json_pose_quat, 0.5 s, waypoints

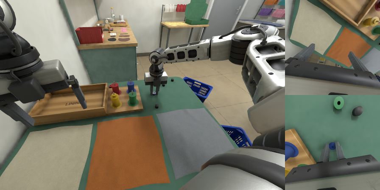R 488 -313 13, 0 0 -100, -37 -93 0, 20. L 370 70 195, 0 0 -100, 0 -100 0, 110. Base. Head -28 42. Camera 114 -39 411, 66 -35 -67, -47 -88 0
{"right": {"position": [0.488, -0.313, 0.013], "rotation": [0.000, -0.982, 0.188, -0.001], "gripper": 0.020}, "left": {"position": [0.370, 0.070, 0.195], "rotation": [0.000, 1.000, -0.001, 0.001], "gripper": 0.110}, "base": [0.000, 0.000, 0.000], "head": [-0.488, 0.734]}

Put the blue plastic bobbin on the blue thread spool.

{"right": {"position": [0.489, -0.313, 0.056], "gripper": 0.000}, "head": [-0.485, 0.737]}
